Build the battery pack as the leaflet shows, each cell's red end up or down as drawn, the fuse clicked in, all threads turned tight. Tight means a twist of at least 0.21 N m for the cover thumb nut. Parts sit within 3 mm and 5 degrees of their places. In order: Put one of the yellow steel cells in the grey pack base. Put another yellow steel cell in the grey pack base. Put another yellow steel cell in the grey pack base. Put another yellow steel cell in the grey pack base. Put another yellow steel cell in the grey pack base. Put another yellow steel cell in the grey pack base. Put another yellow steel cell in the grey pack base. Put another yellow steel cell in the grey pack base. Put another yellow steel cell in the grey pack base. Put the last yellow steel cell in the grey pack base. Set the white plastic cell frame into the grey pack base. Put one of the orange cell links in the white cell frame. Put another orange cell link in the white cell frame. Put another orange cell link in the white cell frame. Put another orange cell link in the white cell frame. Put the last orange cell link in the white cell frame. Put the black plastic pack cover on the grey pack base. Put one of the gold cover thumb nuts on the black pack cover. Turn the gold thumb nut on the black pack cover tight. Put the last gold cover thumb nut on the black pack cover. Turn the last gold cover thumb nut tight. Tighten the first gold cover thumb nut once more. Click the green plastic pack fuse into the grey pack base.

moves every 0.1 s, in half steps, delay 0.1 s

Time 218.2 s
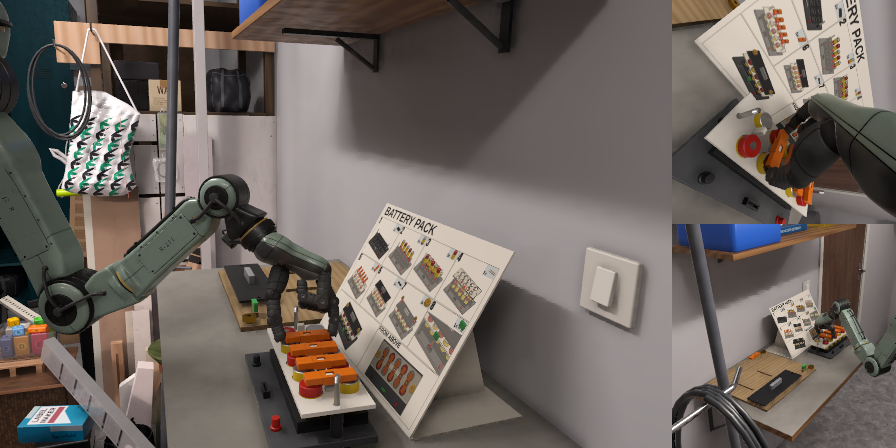C512 R488591465511591459597500526046t519512649i520602650m508553579r487550570e384587484

Rt500499500i500501500
Rt500499500i500501500
Rt500497500i500503500
Rt500493500i500506500m500499503r500499503
Ri500505500m500499506r500499506
Ri500502500m500500507r500499506
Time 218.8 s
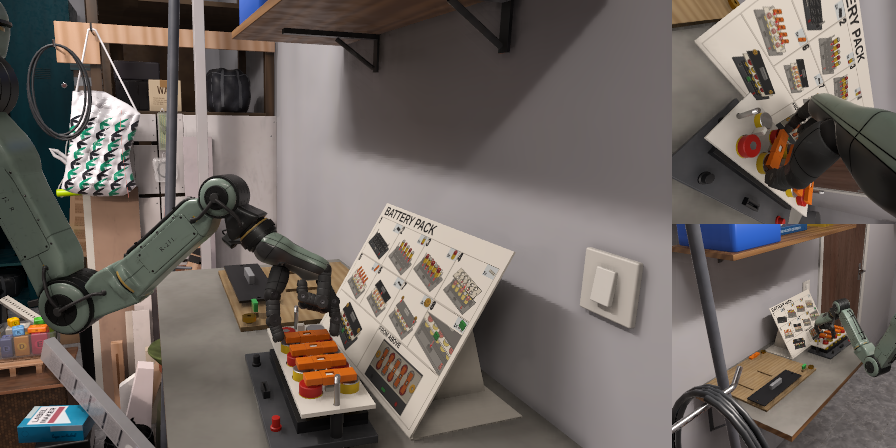C512 R488591465511591459597500526052t519509649i520606650m508553580r487550571e384587484

R500496503m500500506r500499505
R496474511503504500500m500500504r500499504
R492454526506508501500m500500503
R488462553512518499500
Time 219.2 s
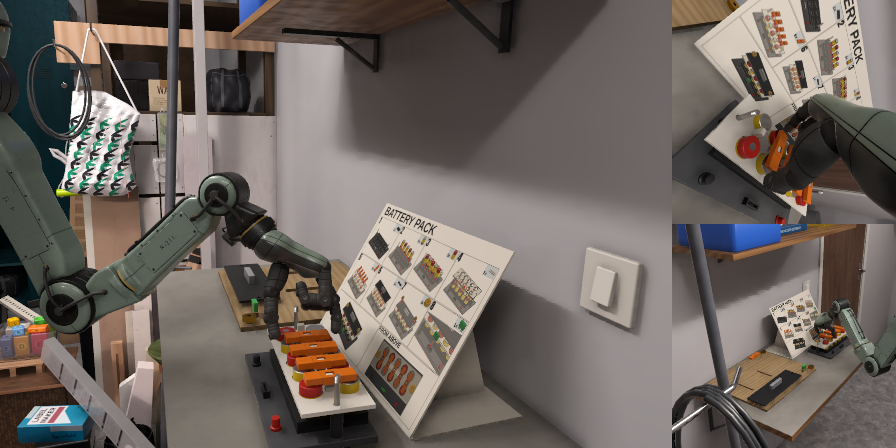C512 R487589466510591460597500525057t519504649i520609650m508552588r487548578e385587484

R482482577517526499500
R477494588520528500500
R479498587519528498500
R485500585519528498500
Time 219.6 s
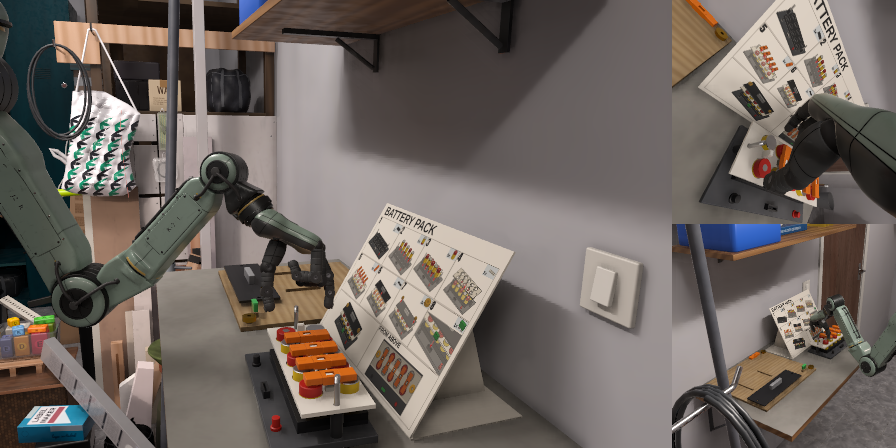C512 R483584481505595469600497508057t519504649i520608650m508553589r487548579e387586490

R488500585519528498500
R492500585519528495500
R494502583518528494500
R497500581518528494500
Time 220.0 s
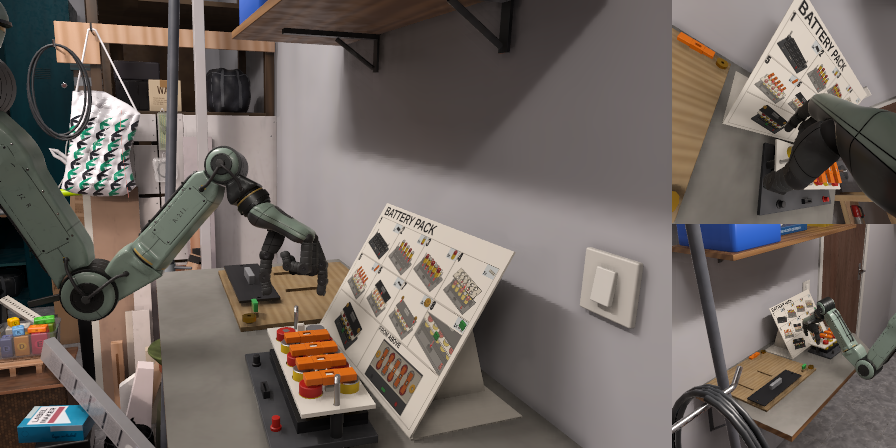C512 R481584501503598482599494485057t519504649i520609650m508553589r487548579e386586498

R503500579518528494500
R510502578518528494500
R517500578515530493500
R523500576515530493500
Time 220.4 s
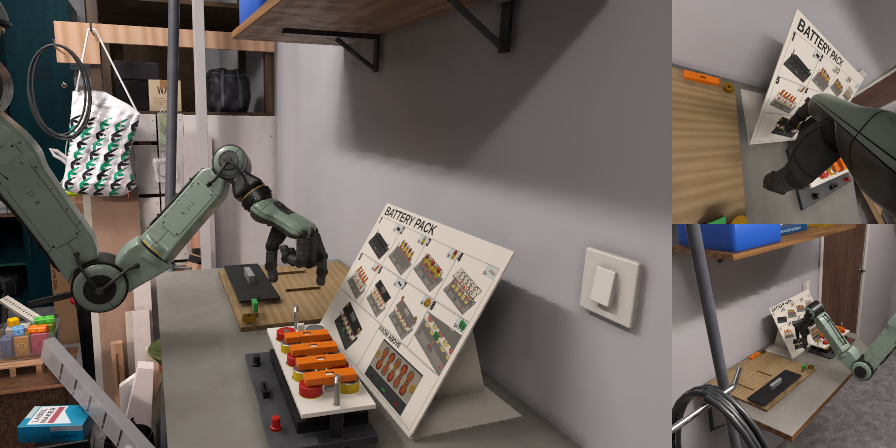C512 R481584519505600495593493463057t519504649i520608650m508553589r487548579e387585506

R529500574515528491500
R541502569514530492500
R553502565514530492500
R568502561514530492500
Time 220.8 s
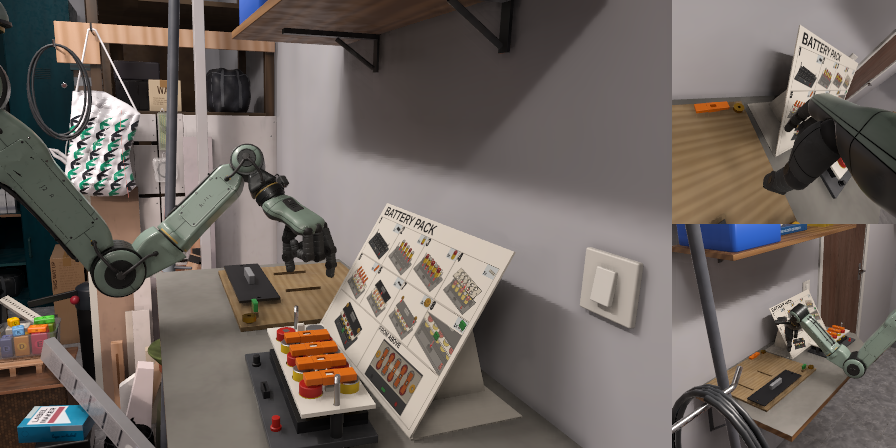C512 R488585536511599504581493442057t519504649i520608650m508553589r487548579e392579515

R577502557514530492500
R576500550512528493500
R573498545511526494500
R566500540509522493500
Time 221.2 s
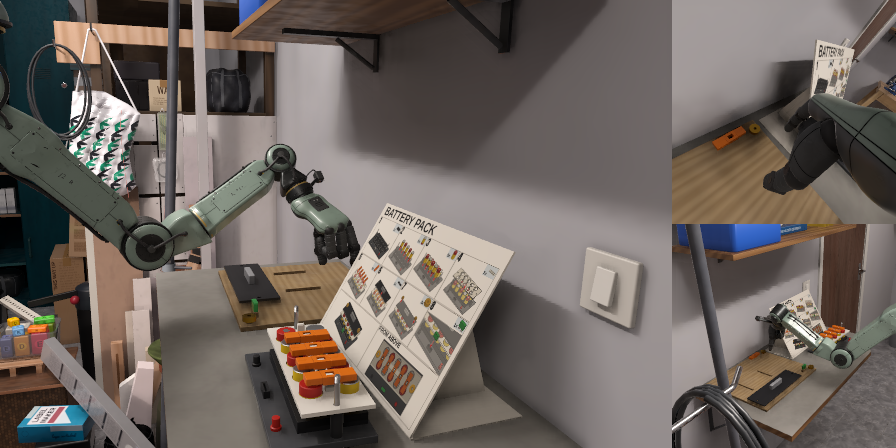C512 R504585549518598510565496424057t519504649i520608650m508553589r487548579e404568524

R560504535509520493500
R556508533508518494500
R550516529507516492500
R541534524505514494500
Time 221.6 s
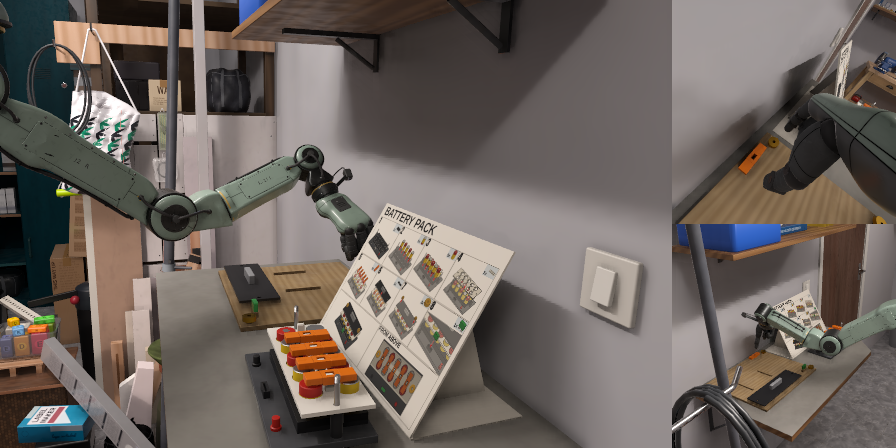C512 R518586557523596512552499414057t519504649i520608650m508553589r487548579e414554531

R532550518505512496500
R519556511
R508554504503502498500
R502536499
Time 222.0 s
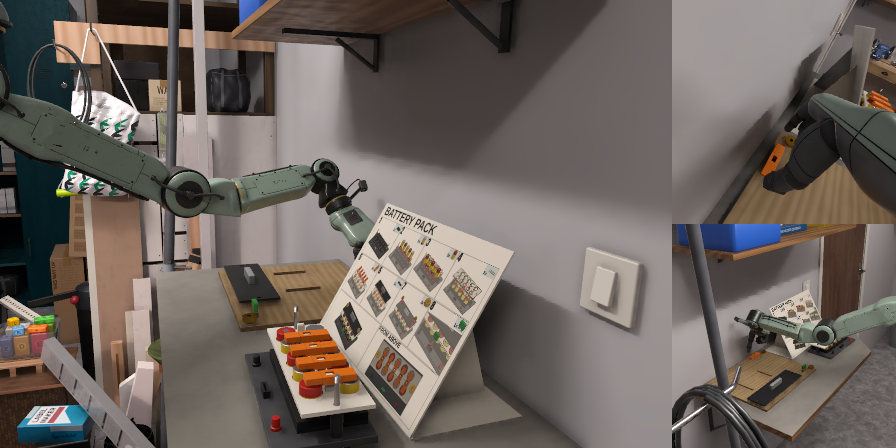C512 R526596561527595513544500410057t519504649i520608650m508553589r487548579e419544535

hold
hold
hold
hold
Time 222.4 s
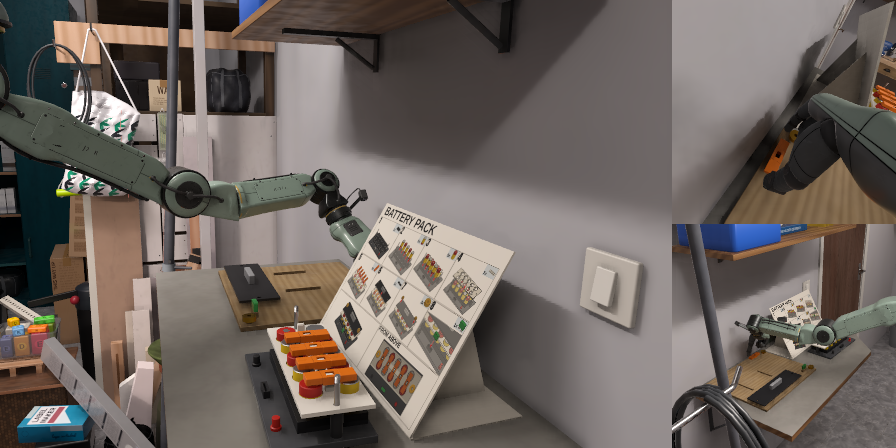C512 R526600561528595514544500410057t519504649i520608650m508553589r487548579e419545535

R502514499t500501500
R502528499t500505500i500495500m500500499r500500499
R500530500t500501500i500499500m500500501r500501500
R500522500t500503500i500497500m500499500
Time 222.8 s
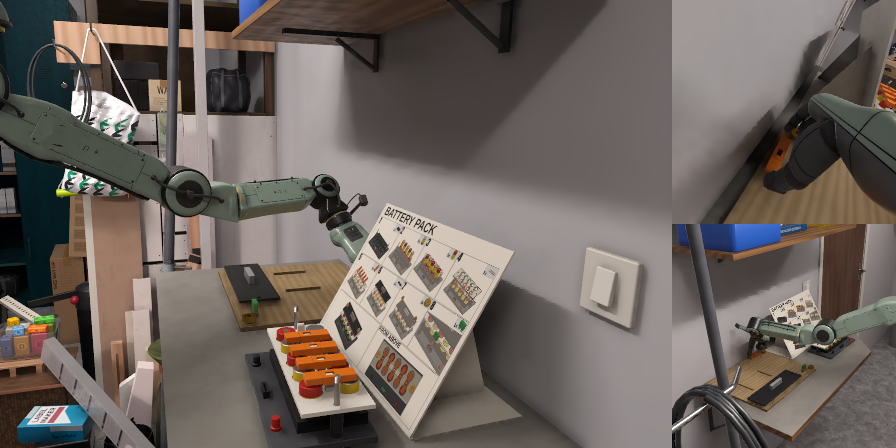C512 R526604561528595514544500410054t520506649i520606650m508553589r487548579e420544535

R500516500t500499500i500501500m500500501r500500501
R500510500t500499500
hold
hold
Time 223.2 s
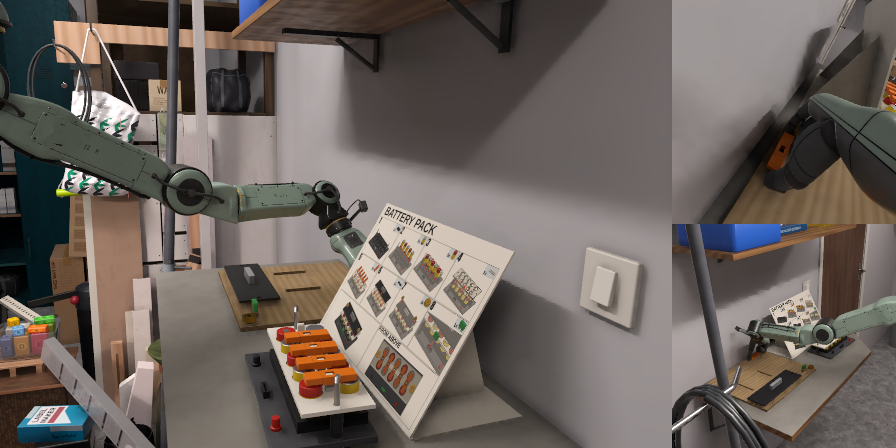C512 R526607561528595514544500410054t520506649i520606650m508553590r487548580e420543535

hold
Rt500504500i500497500
Rt500505500i500495500
Rt500505500
Rt500501500i500499500
Rt500510500i500490500m500500498r500500498
Rt501519499i502481499m500499496r500500496
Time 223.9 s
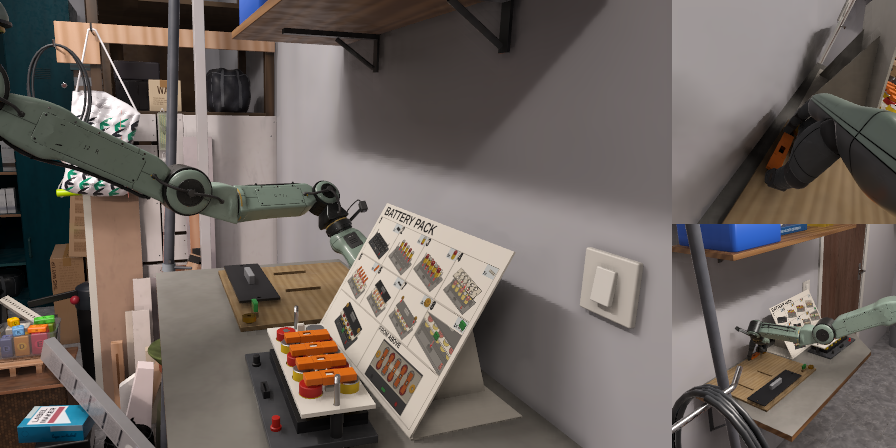C512 R526607561528595514544500410048t520510649i520602650m508553590r487548580e420543535

Rt501524498i502477498
Rt501519498i502482498m500500496r500500496
Rt501517499i501484499m500500496r500500497
Rt501514499i501488499m500500496r500500497
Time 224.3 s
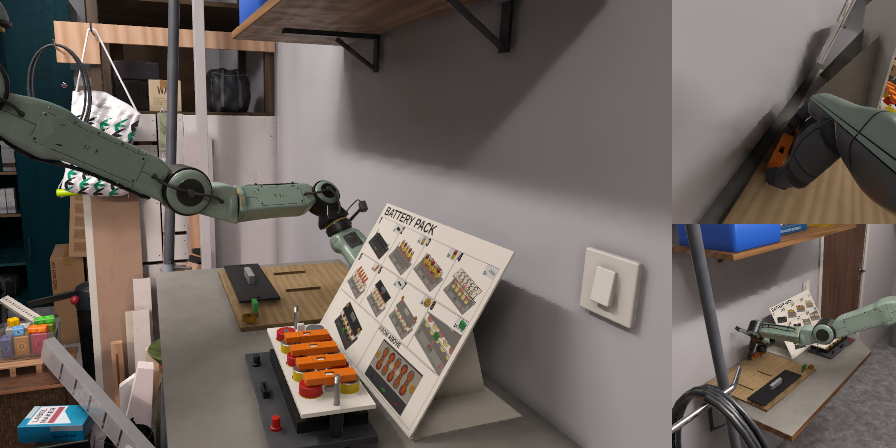C512 R526607561528595514544500410045t520512649i520600650m508552586r487548576e420543535

Rt500506500i500495500m500500496r500500497
R500498500t500502500i500499500m500500496r500501497
R500490500t500503500i500497500m500501498e498490501
R500476500t500505500i500495500m500501501r500501500e498476501
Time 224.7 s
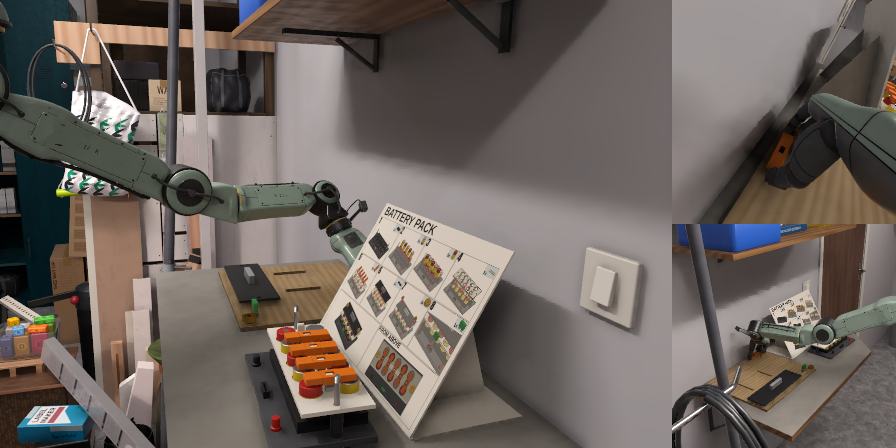C512 R526607561528595514544500410046t520512649i520601650m508552581r487549572e420544535

R500462500t500509500i500491500m500501500r500501500e498464501
R499452498t501510500i501490500m500501498r499501498e497462500
R499448498m500500497e497462500
R500454500m500500497r500501497e498460501
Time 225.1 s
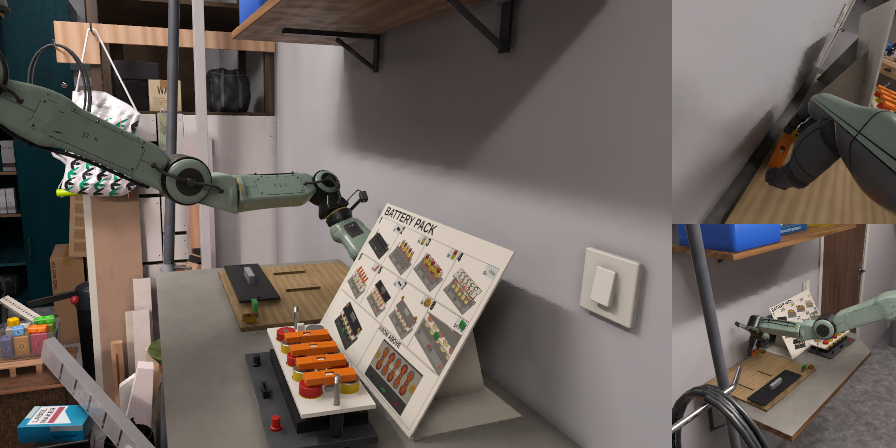C512 R526599561528595514544500410046t519512649i519601650m508553580r487550571e420537535

R500460500m500500498r500501498e500460500
R500460500i500491500m500501498e498460501
R500458500e498458501
R500458500e501458502
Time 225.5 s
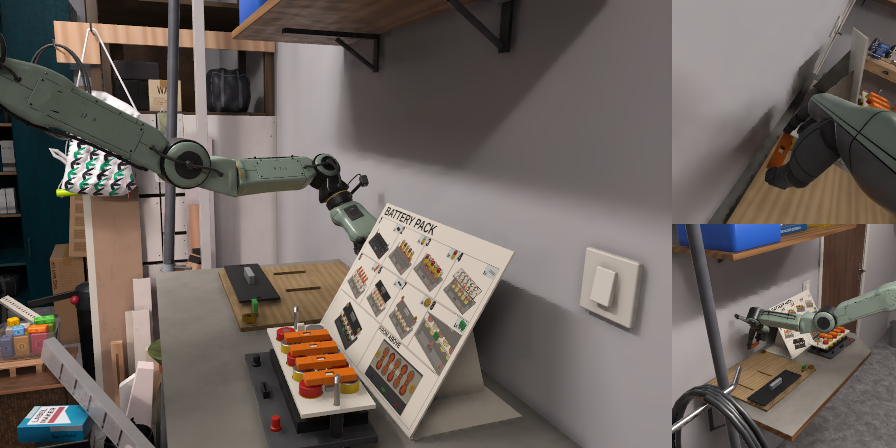C512 R526590561528595514544500410046t520512649i520601650m508554577r486551568e420528535

R500458500e498460501
R500460500i501490499e498460501
R498462501t500510499e498460501
R498460501e498460501
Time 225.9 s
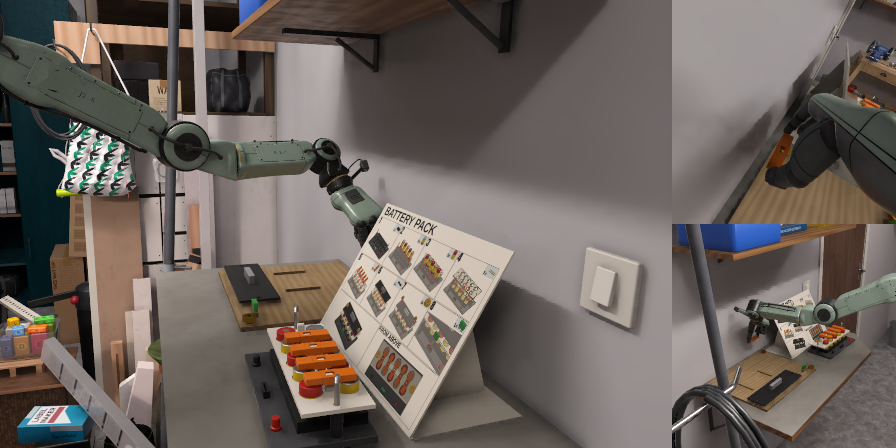C512 R526581561528595514544500410046t520512649i519601650m508554576r486551568e420519535

R500460500t500509499i501491500e500458500
R500460500t501508500i501492500e500458500
R500462500t501506500i501494500m500500501e500458500
R500470500t500504500i500495500m500499502r500499502e501458502
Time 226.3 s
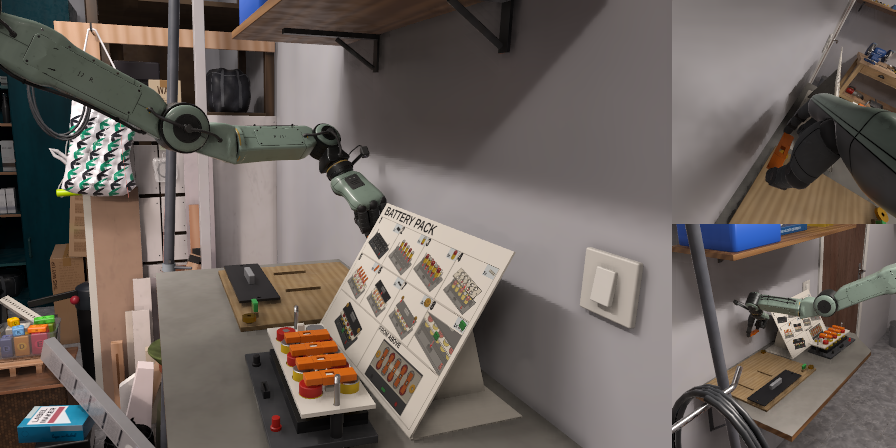C512 R526572561528595514544500410047t519512649i520601650m508554576r486551568e420510535

R500480500t500504500i500496500m500499504r500499503e501468502
Rm500499504r500499504e500486500
Rm500499504r500499503
Rt500506500i500495500
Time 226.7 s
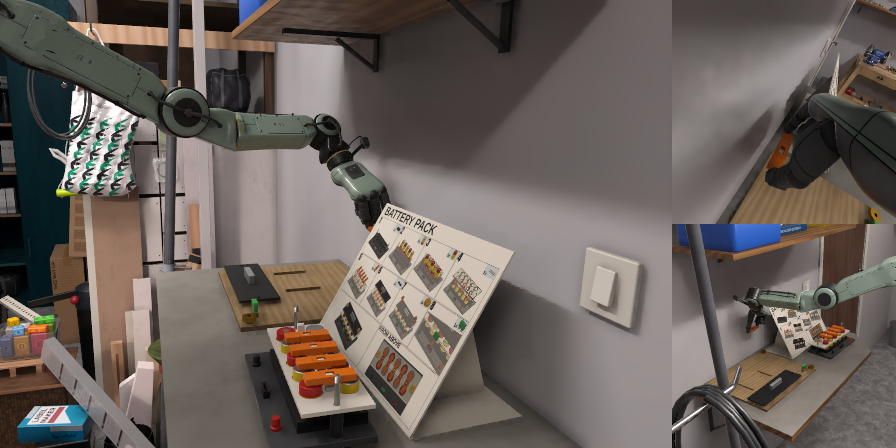C512 R526567561528595514544500410047t519511649i519601650m508553580r486550571e420504535

Rm500500501
Rm500500499
R499494498499498498500r500500499
R492480493499496498500
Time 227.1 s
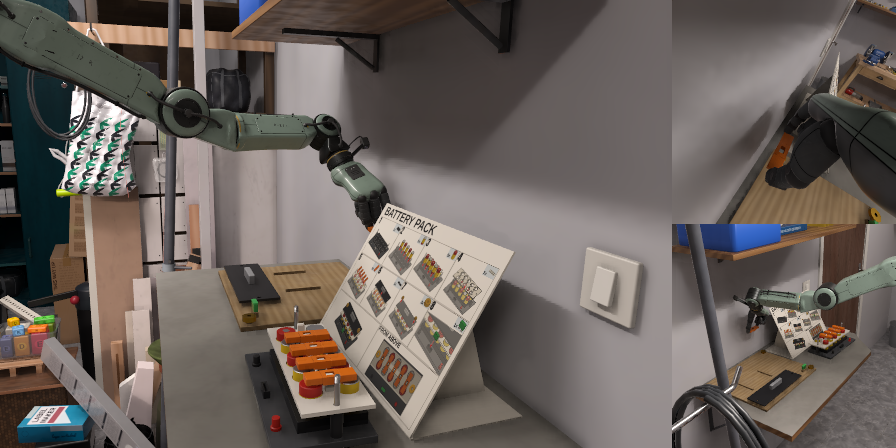C512 R526567561528595514544500410046t519512649i519601650m508553581r486550572e420504535

R485468491499494498500
R482470486499492498500
R474484480499488498500
R468498474499484498500
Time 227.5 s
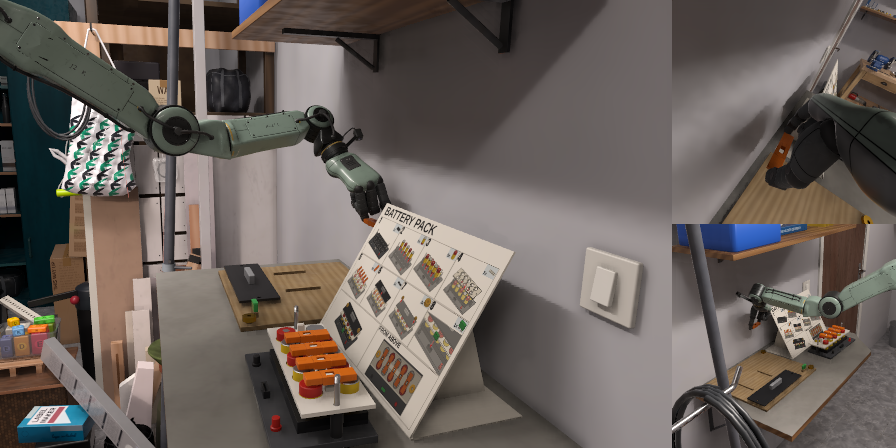C512 R523561559528595515549499413046t519512649i519601650m508552581r486550571e415513532

R466506473499482498500
R462508471498480497500
R456510463499478496500
R450512458499474496500
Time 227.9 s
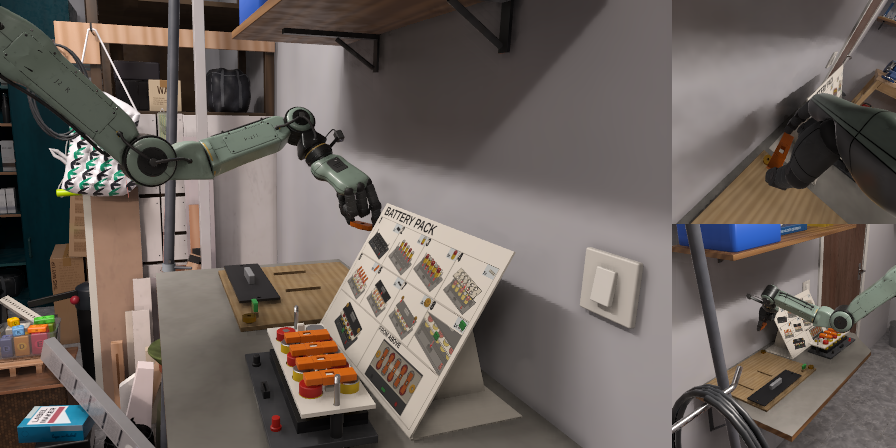C512 R515563553528594517561497421046t519512649i519601650m508552581r486550571e405527524

R446514450499470496500
R444516444499468496500
R443516440500466497500
R446516440500466497500
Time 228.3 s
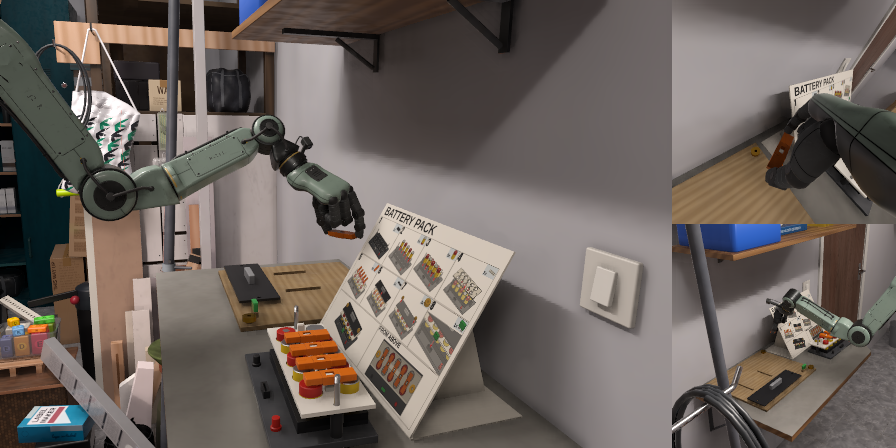C512 R503566542526594523577494437046t519512649i519601650m508552581r486550571e390542512

R451516440500466497500
R454518437502466499500
R460516435502466499500
R465516431502466499500
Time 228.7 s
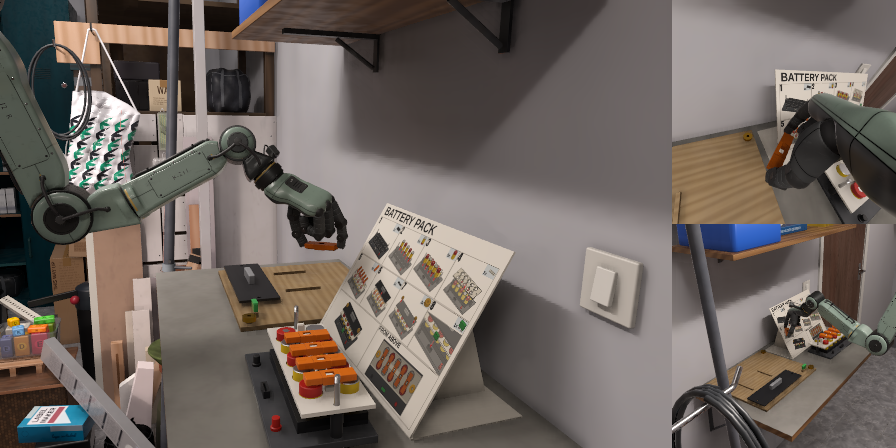C512 R492569528521593530591493459046t519512649i519601650m508552581r486550571e375550499

R471516429500466500500
R475516428500466500500
R482516425500468503500
R490516422498468504500
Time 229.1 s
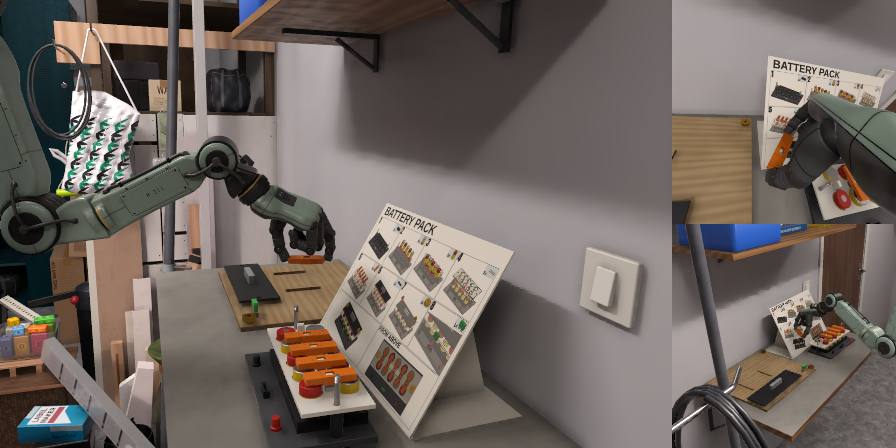C512 R485573513513593535598492484046t519512649i519601650m508552581r486550571e367553491

R497514421496466505500
R502514418496466505500
R506514417496466505500
R506514417495466504500
